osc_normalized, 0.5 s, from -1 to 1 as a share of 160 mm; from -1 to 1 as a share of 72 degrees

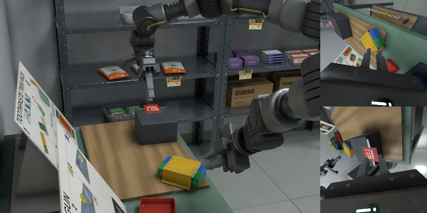R 474 -563 115, 8 64 -77, -10 -76 -64, 27. L 459 -135 106, 28 -65 -71, 20 76 -62, 18. Base. Camera 919 712 699, -32 -85 -42, -94 35 2

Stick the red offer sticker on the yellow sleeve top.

[0.015, 0.088, -0.095, 0.000, 0.000, 0.000, 0.52, 0.000, 0.000, 0.000, 0.000, 0.000, 0.000, 0.68, 0.000, 0.000, 0.000]
